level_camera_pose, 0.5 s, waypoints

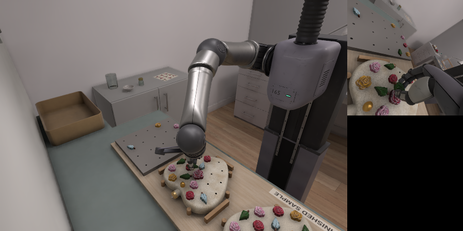R 38 472 486, 0 100 0, 23 0 97, 13, tips 12 26 104, 20 52 105, 6 51 104, -9 36 47. Base. Camera 569, -2 51 86, 100 5 0
R509618372500600500523500597013t500500500i500500500m500500500r500500500 B500500500

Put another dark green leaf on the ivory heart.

R517618365500600500562500579000t501507498i499493498m500497499
